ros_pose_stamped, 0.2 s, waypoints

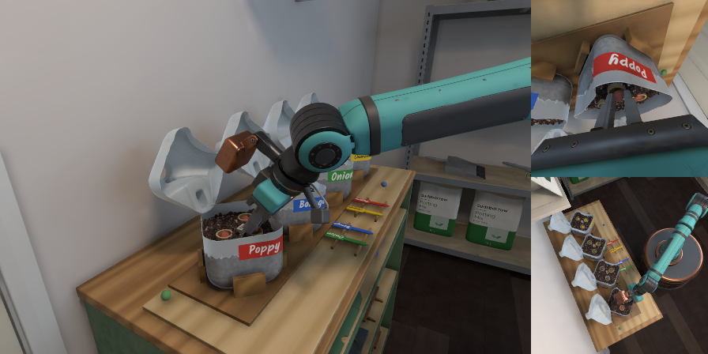R 560 465 133, 54 18 -82, -32 95 0, 17. Camera 124 787 436, 73 -59 -36, -64 -77 -2
pose: {position: {x: 0.5604, y: 0.4654, z: 0.1328}, orientation: {x: -0.157, y: 0.941, z: 0.048, w: 0.296}}
gripper: {position: 0.0169}

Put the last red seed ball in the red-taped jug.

pose: {position: {x: 0.5610, y: 0.4634, z: 0.1333}, orientation: {x: -0.157, y: 0.941, z: 0.048, w: 0.296}}
gripper: {position: 0.0146}
